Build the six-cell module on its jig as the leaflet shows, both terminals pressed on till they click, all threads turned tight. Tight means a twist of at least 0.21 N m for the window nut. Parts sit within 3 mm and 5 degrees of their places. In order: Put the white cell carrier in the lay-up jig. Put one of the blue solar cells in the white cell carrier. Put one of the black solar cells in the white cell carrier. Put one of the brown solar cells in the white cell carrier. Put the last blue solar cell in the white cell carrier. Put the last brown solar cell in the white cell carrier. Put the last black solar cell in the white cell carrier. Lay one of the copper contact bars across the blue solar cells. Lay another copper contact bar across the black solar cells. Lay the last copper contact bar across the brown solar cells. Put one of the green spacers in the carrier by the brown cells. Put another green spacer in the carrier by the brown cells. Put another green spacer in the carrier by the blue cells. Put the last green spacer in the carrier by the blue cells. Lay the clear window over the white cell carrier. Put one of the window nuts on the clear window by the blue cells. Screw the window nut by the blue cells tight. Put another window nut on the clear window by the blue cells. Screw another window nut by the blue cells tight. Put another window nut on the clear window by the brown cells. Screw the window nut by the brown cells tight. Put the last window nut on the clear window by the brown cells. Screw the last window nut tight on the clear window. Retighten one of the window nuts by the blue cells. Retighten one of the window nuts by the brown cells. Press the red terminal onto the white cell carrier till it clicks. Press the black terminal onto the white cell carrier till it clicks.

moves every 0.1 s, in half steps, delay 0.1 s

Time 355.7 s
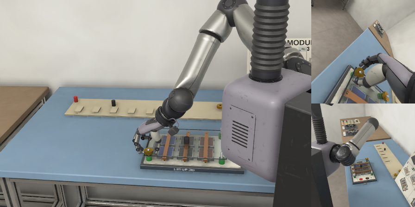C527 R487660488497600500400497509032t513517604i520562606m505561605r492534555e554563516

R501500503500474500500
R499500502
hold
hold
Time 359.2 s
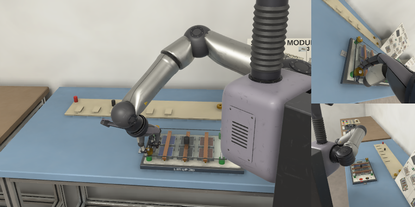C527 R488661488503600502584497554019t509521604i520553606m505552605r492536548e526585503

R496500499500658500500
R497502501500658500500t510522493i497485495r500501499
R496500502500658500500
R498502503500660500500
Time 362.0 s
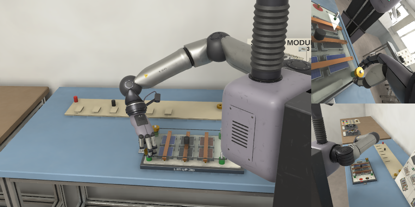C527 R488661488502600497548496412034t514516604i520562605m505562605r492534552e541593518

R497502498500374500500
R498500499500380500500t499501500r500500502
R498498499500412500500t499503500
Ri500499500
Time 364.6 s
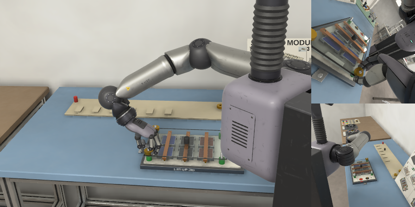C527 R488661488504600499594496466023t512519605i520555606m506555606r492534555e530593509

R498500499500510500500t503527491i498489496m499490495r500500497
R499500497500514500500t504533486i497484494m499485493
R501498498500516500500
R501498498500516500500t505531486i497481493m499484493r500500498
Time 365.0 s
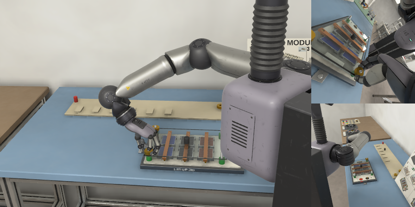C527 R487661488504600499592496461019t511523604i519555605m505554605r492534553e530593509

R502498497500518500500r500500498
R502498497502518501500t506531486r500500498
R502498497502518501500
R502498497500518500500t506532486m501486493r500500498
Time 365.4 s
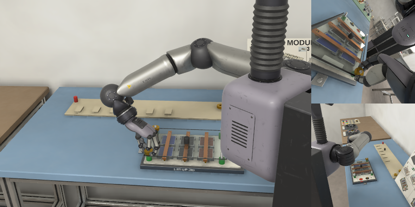C527 R487661488503600499588497452018t511523604i518554605m503553605r492534550e531593511

R499498497500518500500
R501498498500518500500
R501498498500518500500i499482493r500501499
R501498498500518500500
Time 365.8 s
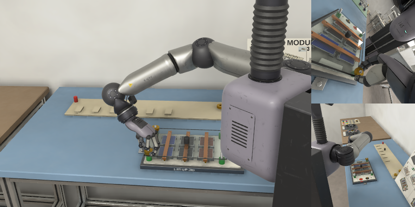C527 R487661488503600498583497444018t511523604i519554605m505553605r492534549e532593512

R501498498500518500500
R501498498500516500500r500501499
R501498498500516500500
R501498498500516500500
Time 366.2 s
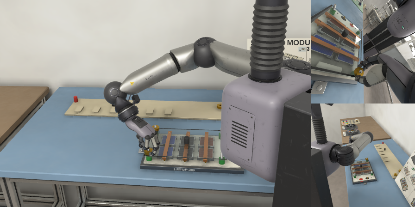C527 R487661488503600498578496437018t509523604i521553605m505553605r492535548e534593513

R502498497500518500500t509532486m499485493r500501499
hold
hold
Rt510532485
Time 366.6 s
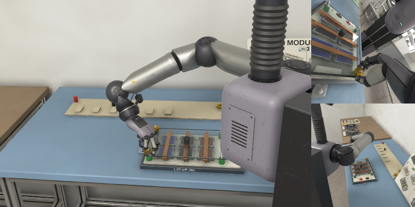C527 R487661488503600498573496432018t509523604i521553605m505553605r492536547e535593514

hold
hold
R501498498500506500500
R501498498500512500500t511533485
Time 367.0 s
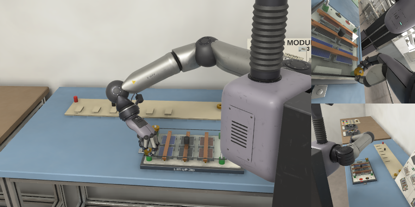C527 R487661488503600498572496431018t510523604i521553605m505553605r492536547e535593514

R501498498500516500500
R501498498500518500500
R503498499500518500500
R503498499500518500500
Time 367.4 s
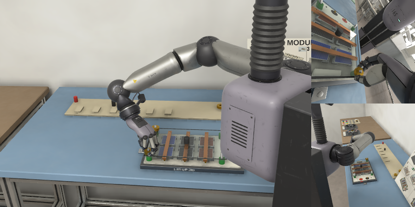C527 R487661488503600497566496425018t511523604i522553605m505553605r492536547e536593515

R503498499500518500500i496482492
R503498499500518500500
R503498499500518500500
R503498499500516500500
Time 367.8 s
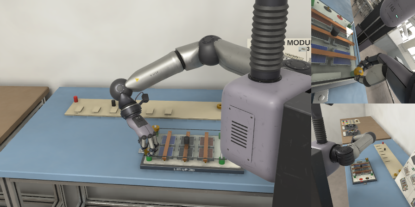C527 R487661488502600497559496419018t511523604i523553605m505553605r492536547e538593517

R503498499500512500500
hold
Rt511533485i494481492
hold
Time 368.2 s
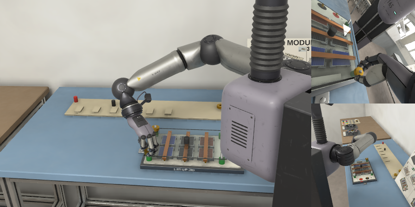C527 R487661488502600497555496416018t511523604i521553605m505553605r492536547e539593517

hold
R503498499501506498500i498481492
R503498499501512498500
R503498499500516500500m500488494
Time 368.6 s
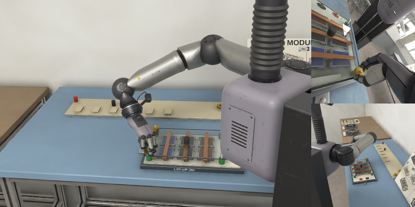C527 R487661488502600497553496415018t514522604i518554605m504552605r492536547e539593518

R503498499500516500500
R503498499500516500500
R504498498500516500500
R504498498500516500500t507533485
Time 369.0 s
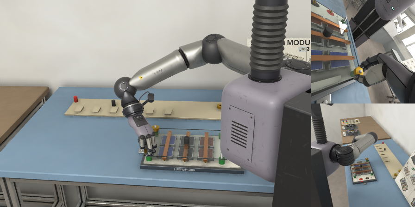C527 R487661488502600497546496411018t514522604i518554605m504552605r492536547e541593519

R504498498500518500500
R503498499500518500500
R504498498500518500500
R504498498500516500500
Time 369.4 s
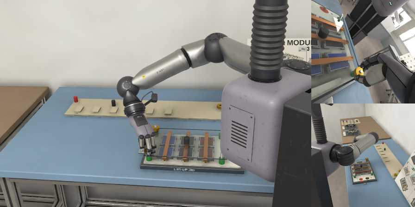C527 R487661488502600497538496408018t512522604i518554605m504552605r492536547e543592520

R504498498500516500500
hold
hold
hold
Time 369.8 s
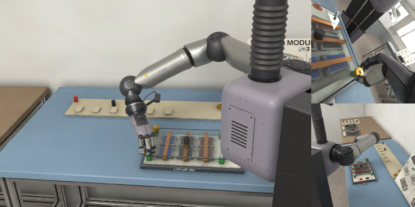C527 R487661488501600497532496405018t511522604i518554605m504552605r492536547e544592521

hold
R501498498500508500500
R502498497500512500500
R502498497500518500500
R504498498500518500500
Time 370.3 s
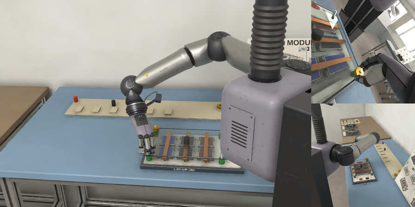C527 R487661488501600497528496404018t511522604i518554605m504552605r492536547e545592521

R501498498500520500500t508533485
R502498497500518500500
R501498498500520500500
R501498498500520500500
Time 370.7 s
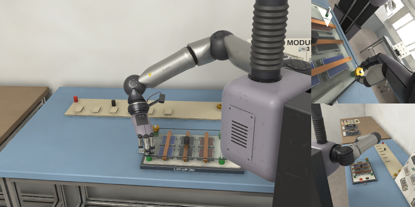C527 R487661488501600496518496402018t509523604i518554605m504553605r492536547e547591523

R501498498500520500500
R501498498500518500500
R499498497502518501500t513532485i499482493m501485493
R499498497502520501500
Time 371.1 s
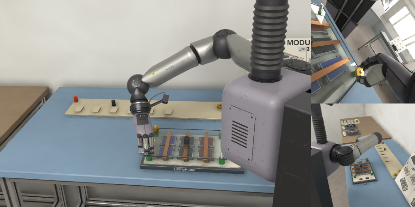C527 R487661488500600496509496400018t508523604i518554605m505554605r492536547e550591524

R501498498500520500500
R504498498500518500500
R504498498500514500500
hold
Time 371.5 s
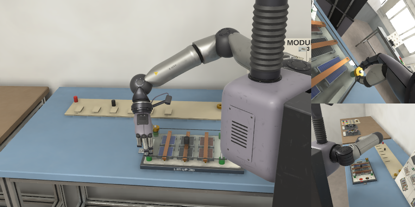C527 R487661488500600496500496400018t508523604i519554605m507554605r492536547e552590525

Rt514533485
hold
hold
R504498498500492500500t508518495i499490497m498492497
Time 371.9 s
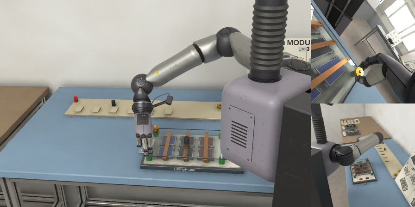C527 R487661488500600497498497400019t509523604i519554605m507553605r492536547e552590525

R504498498500482500500t499500500i500499500m500499500
R503498499500458500500t500499500i500501500m501501500
R503500499500436500500t500498500i500503500m501503500
R500500500501420498500t501497500i499504500m501504500
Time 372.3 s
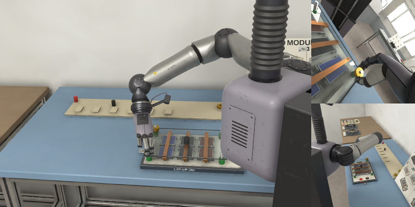C527 R488661488500600496520496402024t509520604i519556606m507557606r492536547e548591523

R498500499501410498500t501495500i500506500m500506500r500499502
R498500499500408500500t503495500m499505499r500498505
R499500497500410500500t503496500r500498506
R499500497500434500500t503498500i501501500m498500500r500499505
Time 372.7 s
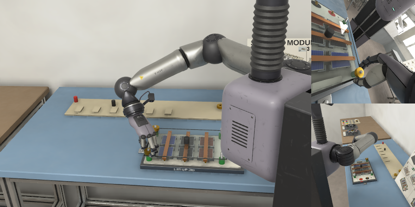C527 R488661488502600497559497419034t512516604i519561606m507562605r492534551e538593517

Rt501501500r500500504
R501498498t500502500
hold
hold
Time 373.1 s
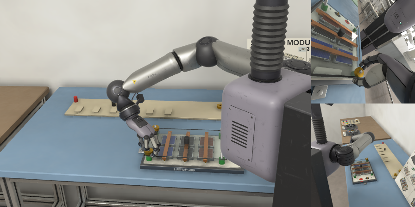C527 R488661488503600498572497430032t513517604i520562606m505561605r492534555e535593515

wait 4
R499498497t500504500i500494500m500495500
R498498496
Rt500504500i500494500m500495500
Rt500501500i500494500m500495500
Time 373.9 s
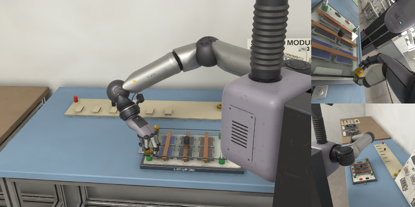C527 R487661488502600498572497430025t513520604i520557606m505557605r492534555e535593514

Rt500499500i500498500m500495500
Rt500505499i499496499m500497499
R498500499500504500500t501519495i498491497m500493497r500500499
R498500499500510500500t503530489i498485495m499488494r500500498
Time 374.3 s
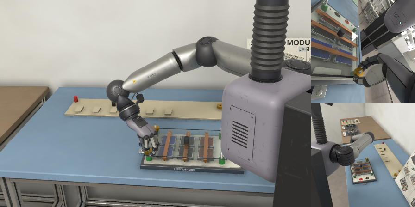C527 R487661488503600498571497430021t513521604i520554606m505554605r492534555e535593514

R498498499500514500500t503532486i498483493m499485492
R499498497500516500500t503532486i497481493m499484492r500500498
R499498497500518500500r500500498
R499498497500518500500m500484492r500500498
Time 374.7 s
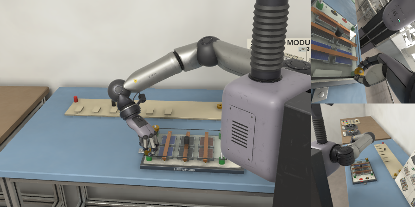C527 R488661488503600497566496425018t513523604i520553606m504554605r492534552e537593515

R498498496500518500500r500500498
R498498496500518500500
R498498496500518500500i498483493r500500498
R498498496500518500500
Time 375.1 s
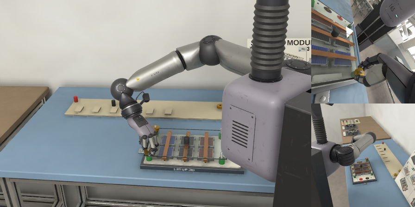C527 R488661488502600497558496419018t512523604i520552605m505554605r492534550e538593517

R496498495500518500500r500500498
R498498496500518500500
R498498496500518500500
R498498496500518500500i496485494m499483492r500501499
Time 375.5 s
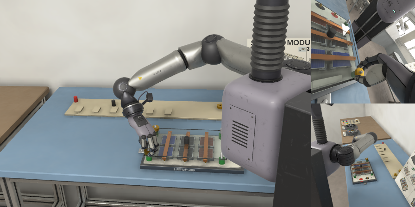C527 R488661488502600497551496414018t511523604i522551605m505555605r492534548e540593518

R496498495500518500500
R496498495500518500500
R496498495500518500500
R498498496502518501500t508531486i496484493r499501499
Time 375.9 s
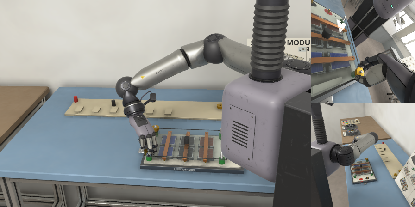C527 R488661488502600497542496409017t510523604i521552605m503554605r492535547e542593519

hold
hold
hold
hold
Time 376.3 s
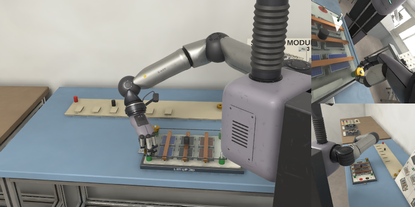C527 R488661488502600497538497407017t509523604i521552605m502554605r491536547e543592520

Rt507524491i496487495m501487494
Rt502509498i499496499m501496499
Rt500499500i500501500m500501500
Rt500498500i500502500m500502500
Rt501497500i500503500m499503500
Rt500497500i500503500m499504500
Rt502494500i500508499m501506500r500499504
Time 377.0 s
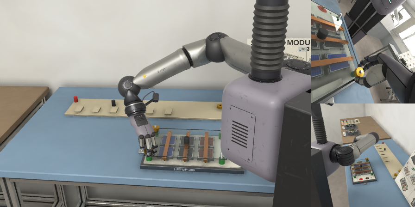C527 R487661488501600497537497407024t509520604i522556606m502557605r491536547e543592520

Rt502496500i498507499m502504500r501498505
Rt503498500i498504500m503503500r501498506
Rr500499504
Rr500500504
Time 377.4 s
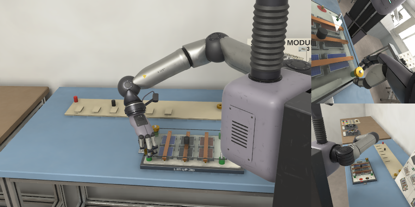C527 R487661488501600497537497407034t512516604i520563605m504562605r492534552e543592520

hold
hold
hold
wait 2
R500474500
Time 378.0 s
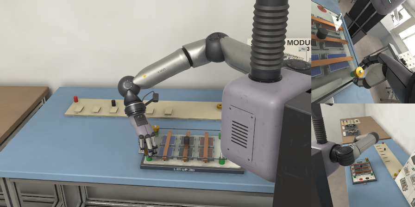C527 R487661488501600497537497407034t512516604i520562605m505562605r492534555e543592520

R500450500
R499428497
R501424496
R501442496
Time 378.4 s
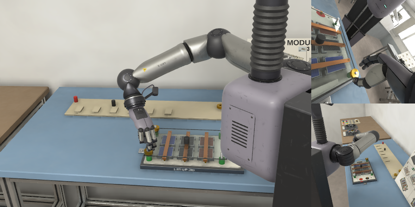C527 R487652488501600497537497407034t512516604i520562605m505562605r492534555e544588520

hold
hold
hold
hold
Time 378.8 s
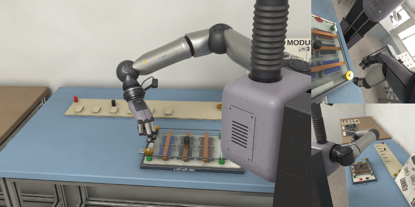C527 R487648488501600497537497407034t512516604i520562605m505562605r492534555e545586520

B499500500
B493498500
B481494500
B466489501
B454485501
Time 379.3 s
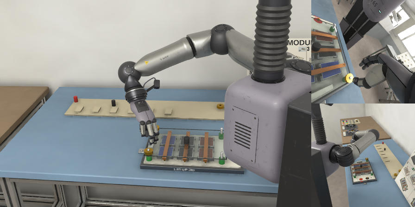C527 R492648485502600497537497407034t512516604i520562605m505562605r492534555e551586517

R508494496 B445482501
B440480501
B440480502
B444481502
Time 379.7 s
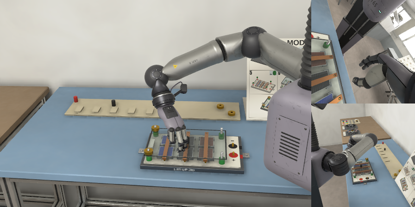C527 R515648471501600497538497407034t512516604i520562605m505562605r492534555e572586504

B451484501
B461488501
B474492501
hold
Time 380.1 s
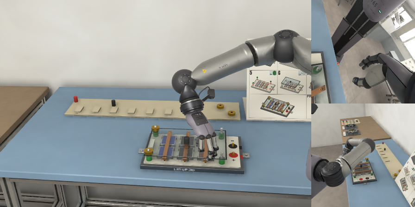C527 R530647461501600498538497408034t512516604i520562605m505562605r492534555e586586495

R493502503498500499500
hold
hold
hold
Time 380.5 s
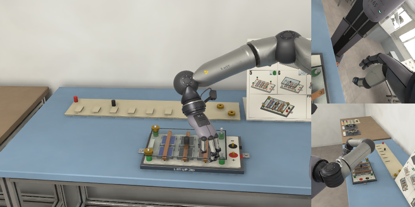C527 R529648462502600497538496408034t512516604i520562605m505562605r492534555e587586495

hold
hold
hold
R505500521500484500500
